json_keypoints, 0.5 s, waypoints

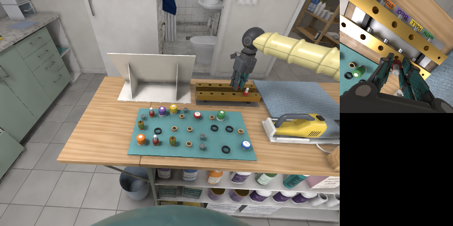R 814 -379 122, 0 0 -100, 21 -98 0, 24. Base. Camera 131 -4 626, 70 -3 -72, -4 -100 0
{"arm": {"points": [814.1, -378.9, 241.6, 809.4, -358.1, 121.5, 818.6, -400.8, 121.7]}, "base": [0.0, 0.0, 0.000]}

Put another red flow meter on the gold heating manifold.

{"arm": {"points": [815.2, -380.1, 214.1, 812.1, -370.6, 94.1, 816.3, -390.1, 94.2]}, "base": [0.7, 0.0, -0.001]}
